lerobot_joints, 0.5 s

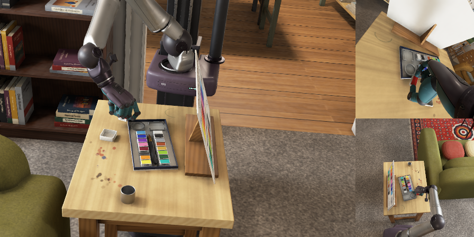R joints 66 44 52 95 5 59 -100, 480 -115 31, 0 0 -100, 25 97 0, 14, tips 18 26 107, 18 66 108, 6 44 64, -10 41 57, -22 41 52. Torso joints 546. Base. Camera 1713 167 818, -85 -7 -52, -13 99 9
{"j1.pos": 65.5, "j2.pos": 44.0, "j3.pos": 51.6, "j4.pos": 95.5, "j5.pos": 4.6, "j6.pos": 58.8, "j7.pos": -99.7, "grip.pos": 15, "thumb_x.pos": 17.6, "thumb_y.pos": 25.9, "thumb_z.pos": 106.9, "index_x.pos": 18.1, "index_y.pos": 66.3, "index_z.pos": 107.9, "middle_x.pos": 6.5, "middle_y.pos": 43.6, "middle_z.pos": 63.7, "ring_x.pos": -9.7, "ring_y.pos": 41.0, "ring_z.pos": 57.2, "little_x.pos": -21.7, "little_y.pos": 41.2, "little_z.pos": 51.7, "t1.pos": 545.5, "forward.pos": 0.0, "left.pos": 0.0, "turn_left.pos": 0.0}

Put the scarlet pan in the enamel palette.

{"j1.pos": 37.7, "j2.pos": 60.0, "j3.pos": 49.8, "j4.pos": 63.4, "j5.pos": -5.5, "j6.pos": 78.9, "j7.pos": -102.7, "grip.pos": 0, "thumb_x.pos": 17.9, "thumb_y.pos": 33.4, "thumb_z.pos": 103.8, "index_x.pos": 19.2, "index_y.pos": 58.4, "index_z.pos": 104.1, "middle_x.pos": 6.5, "middle_y.pos": 45.2, "middle_z.pos": 62.3, "ring_x.pos": -10.5, "ring_y.pos": 41.7, "ring_z.pos": 56.5, "little_x.pos": -21.3, "little_y.pos": 41.0, "little_z.pos": 51.7, "t1.pos": 545.5, "forward.pos": 0.0, "left.pos": 0.0, "turn_left.pos": 0.0}
